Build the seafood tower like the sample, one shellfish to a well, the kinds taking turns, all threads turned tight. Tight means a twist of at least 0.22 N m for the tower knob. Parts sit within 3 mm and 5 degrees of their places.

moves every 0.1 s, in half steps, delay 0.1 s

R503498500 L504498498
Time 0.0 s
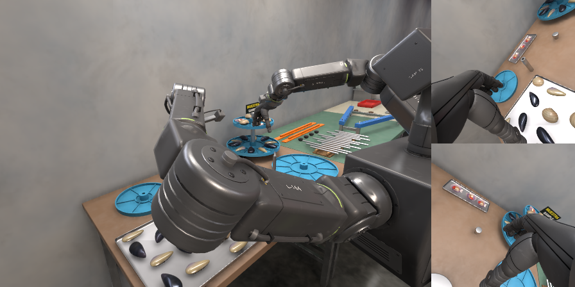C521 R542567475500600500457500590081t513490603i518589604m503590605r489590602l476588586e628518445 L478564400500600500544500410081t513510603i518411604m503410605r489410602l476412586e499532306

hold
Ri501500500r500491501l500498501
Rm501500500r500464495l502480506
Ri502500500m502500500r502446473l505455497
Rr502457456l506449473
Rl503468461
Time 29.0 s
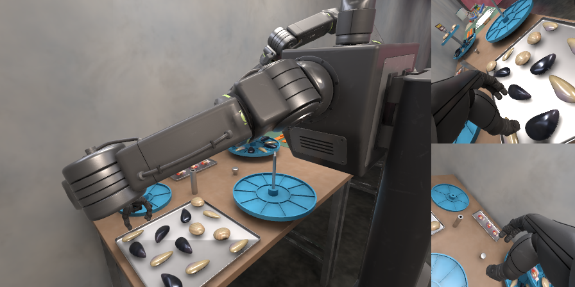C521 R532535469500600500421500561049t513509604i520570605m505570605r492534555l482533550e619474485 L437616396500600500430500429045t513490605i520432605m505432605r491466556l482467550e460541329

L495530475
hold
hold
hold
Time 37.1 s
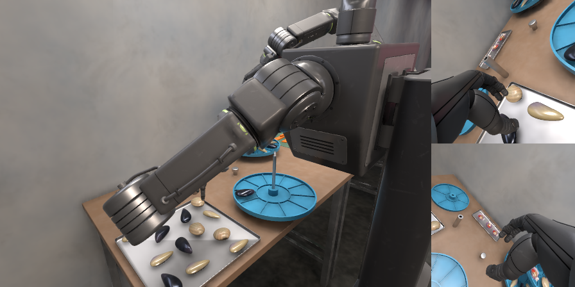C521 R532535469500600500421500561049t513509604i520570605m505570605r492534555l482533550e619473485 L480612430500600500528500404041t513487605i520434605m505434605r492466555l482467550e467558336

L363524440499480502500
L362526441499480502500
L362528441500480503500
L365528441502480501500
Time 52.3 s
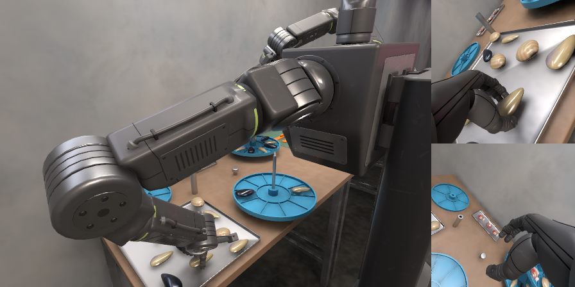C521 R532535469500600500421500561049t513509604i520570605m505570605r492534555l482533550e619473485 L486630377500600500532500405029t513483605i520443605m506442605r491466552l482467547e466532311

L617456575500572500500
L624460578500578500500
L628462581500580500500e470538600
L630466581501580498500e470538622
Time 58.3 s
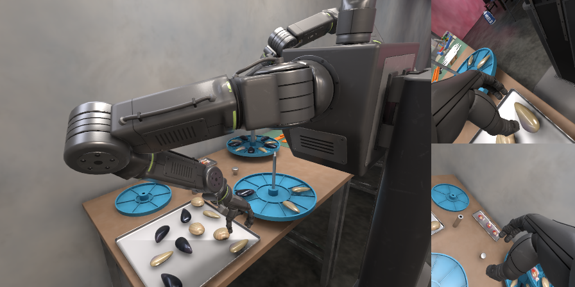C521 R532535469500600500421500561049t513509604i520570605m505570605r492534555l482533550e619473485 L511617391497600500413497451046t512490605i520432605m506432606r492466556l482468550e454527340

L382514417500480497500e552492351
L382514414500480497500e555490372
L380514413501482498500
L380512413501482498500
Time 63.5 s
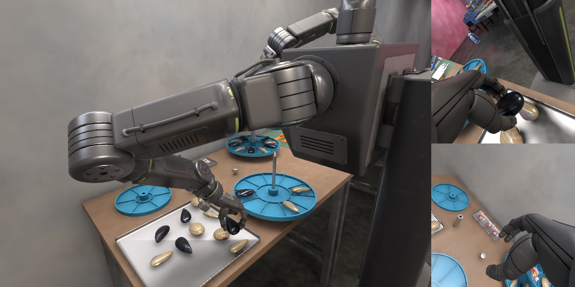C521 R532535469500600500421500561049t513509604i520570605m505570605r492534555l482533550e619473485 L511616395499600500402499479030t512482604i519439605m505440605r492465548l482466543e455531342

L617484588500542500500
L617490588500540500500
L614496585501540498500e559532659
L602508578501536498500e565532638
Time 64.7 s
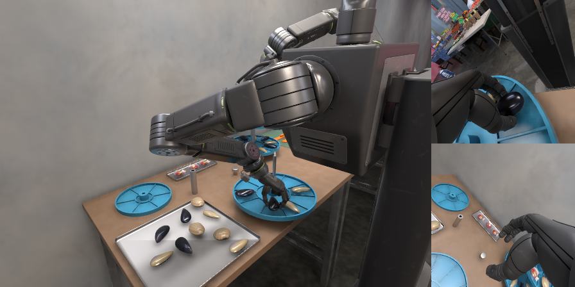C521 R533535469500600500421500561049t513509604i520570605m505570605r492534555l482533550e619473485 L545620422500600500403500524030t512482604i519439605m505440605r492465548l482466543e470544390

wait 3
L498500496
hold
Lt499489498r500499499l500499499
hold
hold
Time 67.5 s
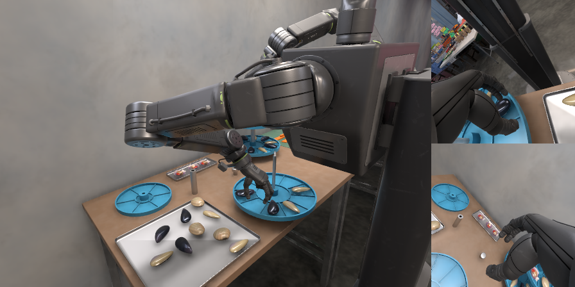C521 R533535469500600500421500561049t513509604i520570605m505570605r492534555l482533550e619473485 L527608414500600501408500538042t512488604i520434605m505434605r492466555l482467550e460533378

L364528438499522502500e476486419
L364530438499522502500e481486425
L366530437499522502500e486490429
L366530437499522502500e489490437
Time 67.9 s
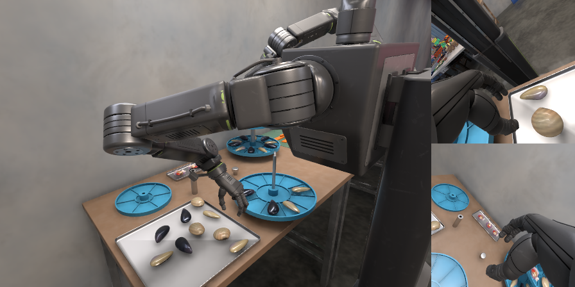C521 R532535469500600500421500561049t513509604i520570605m505570605r492534555l482533550e619473485 L506612405500600501413500549042t512488604i520434605m505434605r492466555l482467550e456532364

L366530437499522502500e493494445
L366530437499522502500e495492452
L364530438499522502500e497496459
L366528437499522502500e497490472
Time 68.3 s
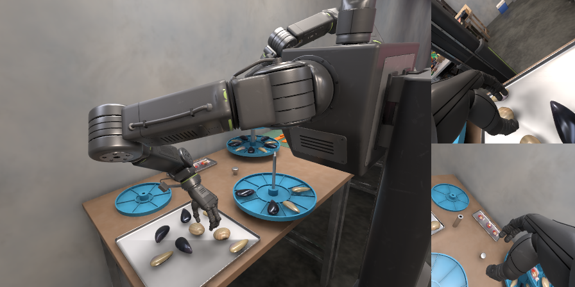C521 R532535469500600500421500561049t513509604i520570605m505570605r492534555l482533550e619473485 L485617396500600501419500558042t512488604i520434605m505434605r492466555l482467550e454530354

L372528439499520502500e497488487
L381526444499518502500e498492496
L399522453500516503500
L421516464500512503500
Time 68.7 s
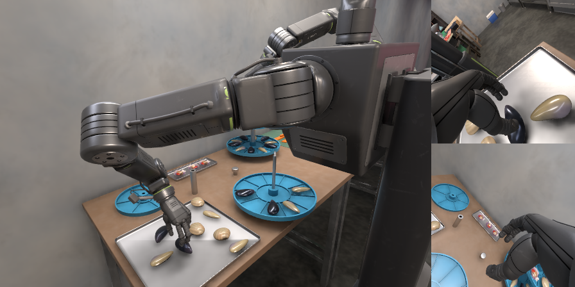C521 R532535469500600500421500561049t513509604i520570605m505570605r492534555l482533550e619473485 L465621387501600500425500567042t512488604i520434605m505434605r492466555l482467550e454529350

L451510475
hold
L491502492499502502500
hold
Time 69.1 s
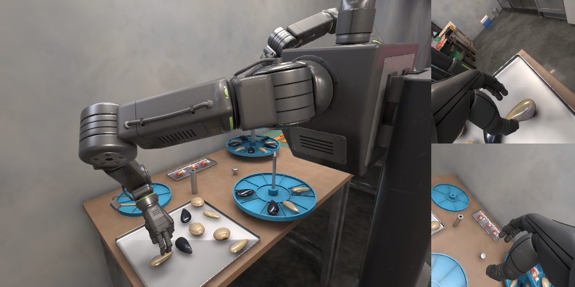C521 R532535469500600500421500561049t513509604i520570605m505570605r492534555l482533550e619473485 L455624382500600501429500570042t512488604i520434605m505434605r492466555l482467550e454529349

hold
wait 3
L503498500
L504498501
hold
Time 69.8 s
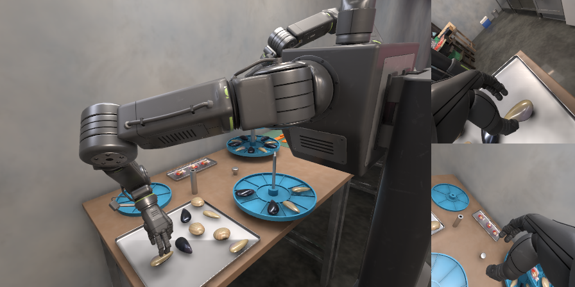C521 R532535469500600500421500561049t513509604i520570605m505570605r492534555l482533550e619473485 L455624382500600500429500571042t512488604i520434605m505434605r492466555l482467550e454529350

hold
hold
hold
L501516498
L501532498
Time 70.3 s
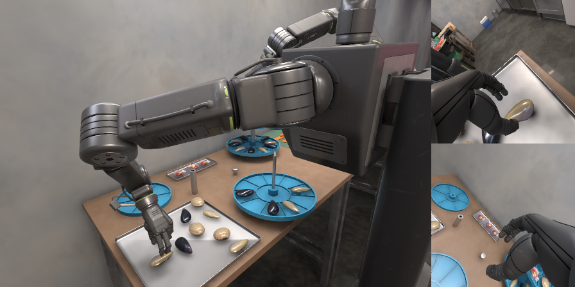C521 R532535469500600500421500561049t513509604i520570605m505570605r492534555l482533550e619473485 L455624382500600500429500571042t512488604i520434605m505434605r492466555l482467550e454529350

L503546500
L503548500
L502542501
L503532500t500497500i500503500m500503500
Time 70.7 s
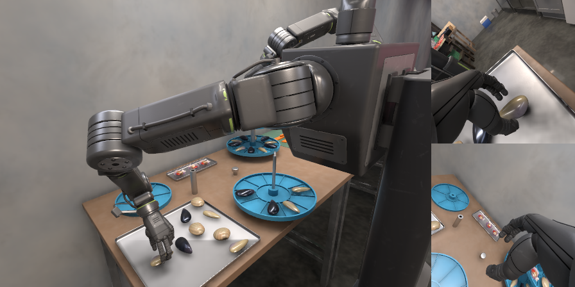C521 R532535469500600500421500561049t513509604i520570605m505570605r492534555l482533550e619473485 L455630382500600500429500571042t512488604i520434605m505434605r492466555l482467550e455533352

L503520500t500495500i500505500m500505500
L501512498m500505500
Lt500495500i500505500m500506500
Lt500496500i500505500m500505500
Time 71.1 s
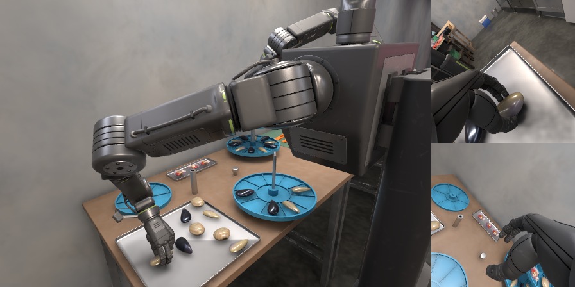C521 R532535469500600500421500561049t513509604i520570605m505570605r492534555l482533550e619473485 L455634382500600500429500571033t512484604i520438605m505438605r492466555l482467550e456536354

Lt501500500i500502500m500501500
Lt501496499m500501499r500500499l500500499
Lr500500498l500500498
Lt500494499i500502499m500502499
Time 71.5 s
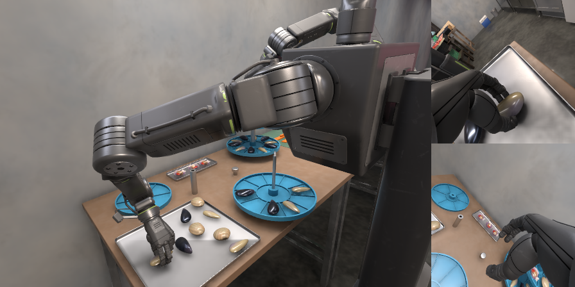C521 R532535469500600500421500561049t513509604i520570605m505570605r492534555l482533550e619473485 L455634382500600500429500571031t513483604i520439605m505440605r492466555l482467549e456536354

L501496498t500496500r500500498l500500498
L503488500m500502500l500499498
L504472501500498500500m500502500r500499498
L507454504500492500500e492470488
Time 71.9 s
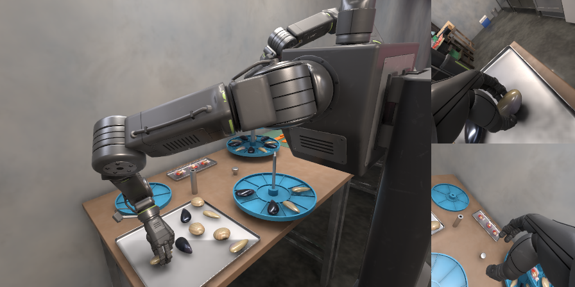C521 R532535469500600500421500561049t513509604i520570605m505570605r492534555l482533550e619473485 L455633382500600500429500571028t513481604i520440605m505441605r492466553l482467547e456536354

L515432513500478500500t500497499i500502500m500502500e489458478
L527416527500464500500e490452471
L544408547500452500500e492454472
L561410565500444500500e494462482
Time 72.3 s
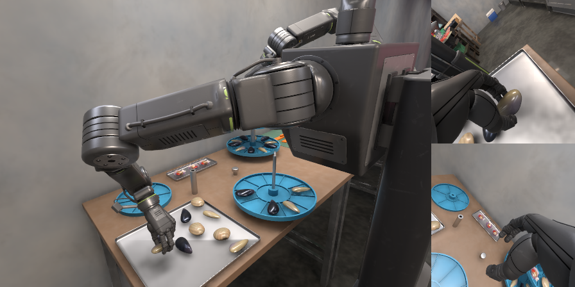C521 R532535469500600500421500561049t513509604i520570605m505570605r492534555l482533550e619473485 L457624385499600500421499562028t513481604i520441605m505442605r492466551l482466546e454530350

L576422580500440500500e495470496
L587434592501436498500e497480510
L592448599501434498500
L597458603501434498500
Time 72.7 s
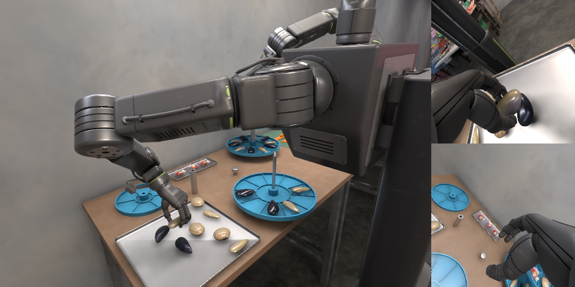C521 R532535469500600500421500561049t513509604i520570605m505570605r492534555l482533550e619473485 L468612397499600500406499534028t513481604i520441605m505442605r492466551l482466546e453525349

L600468605500434497500
L602476606501434498500e502500548
L603482608501434498500e504502555
L603488608501434498500e507498565
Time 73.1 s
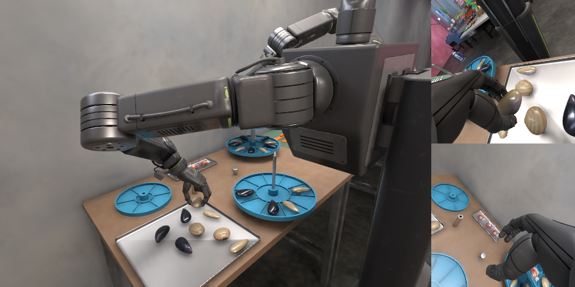C521 R532535469500600500421500561049t513509604i520570605m505570605r492534555l482533550e619473485 L483607414499600499400499500028t513481604i520441605m505442605r492466551l482466546e453524353

L605492609503434497500e510498576
L605494609504434498500e514490587
L605498609504434498500e522480603
L602502606503434500500t499496500e532470616
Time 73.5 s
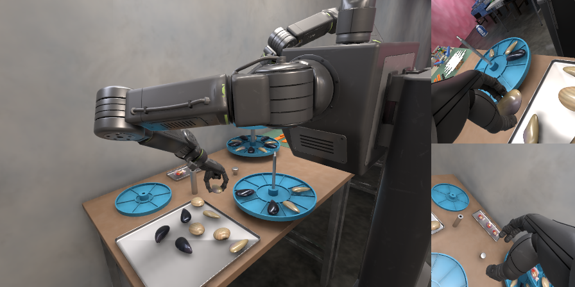C521 R532535469500600500421500561049t513509604i520570605m505570605r492534555l482533550e619473485 L498606430499600499406499465028t513481604i520441605m505442605r492466551l482466546e454523364

L594506597503440500500e541462621
L584510587503446500500e552456625
Re499504502 L576514578504452498500e558464615
L579522575503454497500e548520583
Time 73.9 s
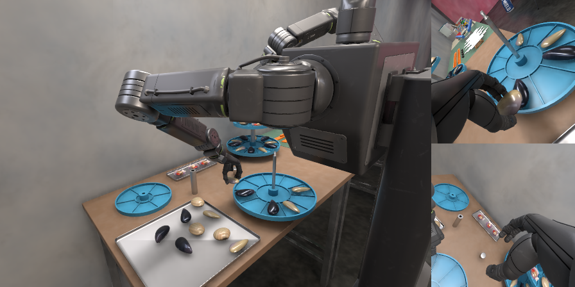C521 R533535469500600500421500561049t513509604i520570605m505570605r492534555l482533550e619473485 L512607446499600499422498437027t512481605i520441605m506442605r492466551l482466546e460518382

L582530577503452497500e539584550
L576542575504448498500
L560554569504448501500
L541558551504454501500
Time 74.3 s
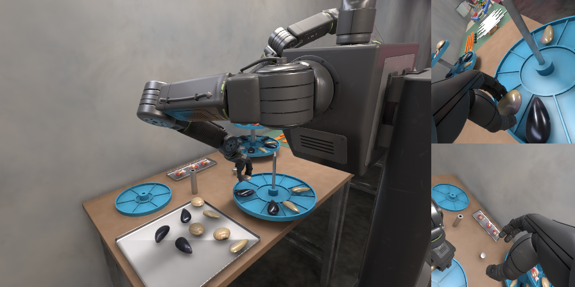C521 R533535470500600500421500561049t513509604i520570605m505570605r492534555l482533550e619473485 L524612457500600499440499420027t512481605i520441605m506442605r492466551l482466546e466525393

L526556532504466501500
L516544515503478500500
hold
hold
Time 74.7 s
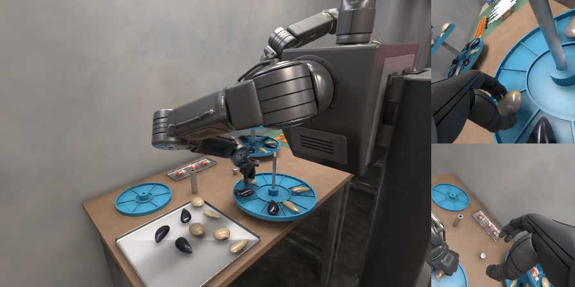C521 R533535470500600500421500561049t513509604i520570605m505570605r492534555l482533550e619473485 L528620463500600500455500410027t512481605i520441605m506442605r492466551l482466546e472541393

hold
hold
hold
Lt501496499i499502500m500502499
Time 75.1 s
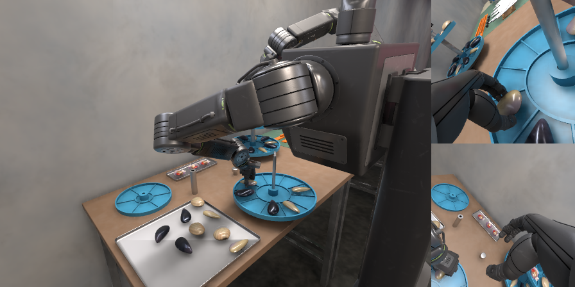C521 R533535469500600500421500561049t513509604i520570605m505570605r492534555l482533550e619473485 L528621463500600500457500410027t512481605i520441605m506442605r492466551l482466546e472544393

hold
hold
L498498496
hold
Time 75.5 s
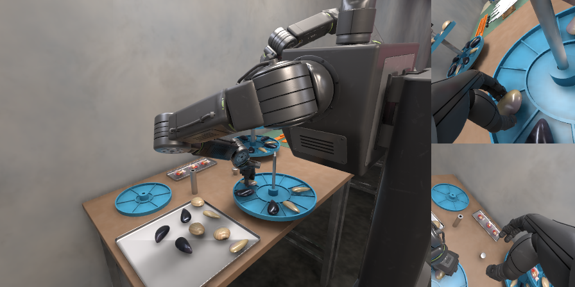C521 R533535469500600500421500561049t513509604i520570605m505570605r492534555l482533550e619473485 L528621463500600500457500410027t513481604i519441605m506442605r492466551l482466546e472544393

hold
hold
L500504497501502508500
L500508500500506516500
L501510498501508521500
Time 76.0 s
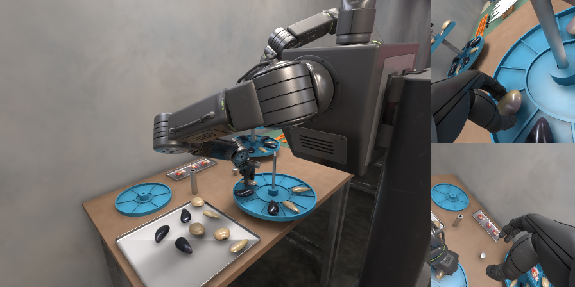C521 R533535469500600500421500561049t513509604i520570605m505570605r492534555l482533550e619473485 L528621463499600500456500410027t513481604i519441605m506442605r492466551l482466546e472544393

L500510500501508524500
L501508498502506517500
L501506498t500497500i500501500m500501500
Lt500499500
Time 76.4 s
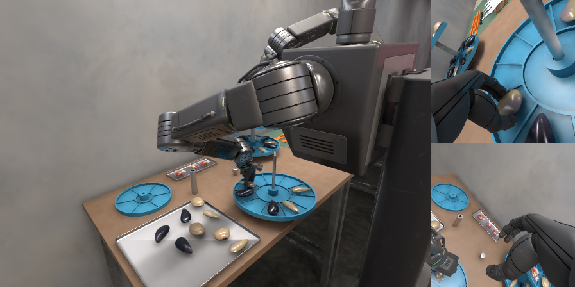C521 R533535470500600500421500561049t513509604i520570605m505570605r492534555l482533550e619473485 L527623463488599501453495412027t513481604i519441605m506442605r492466551l482466546e474544395

L500500497t500501500i500499500m500499500
Lt500501500m500499500
Lt500502500i500497500m500498500
Lm500498500
